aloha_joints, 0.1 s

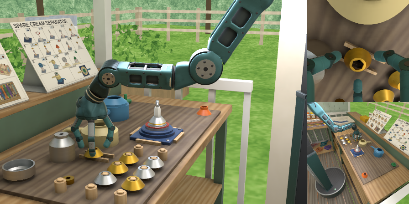R joints 15 24 68 -15 -55 -157, 559 -151 52, 0 0 -100, -83 55 0, 70, tips 0 -43 152, 37 22 152, -37 21 152. Torso joints 811. Base. Camera 546 991 491, -14 -96 -26, -99 15 0
[0.259, 0.424, 1.181, -0.259, -0.952, -2.738, 0.47, 0.000, -0.043, 0.152, 0.037, 0.022, 0.152, -0.037, 0.021, 0.152, 0.811, 0.000, 0.000, 0.000]

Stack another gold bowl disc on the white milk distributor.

[0.260, 0.426, 1.121, -0.270, -0.892, -2.718, 0.47, 0.000, -0.043, 0.153, 0.037, 0.022, 0.152, -0.038, 0.022, 0.152, 0.811, 0.000, 0.000, 0.000]
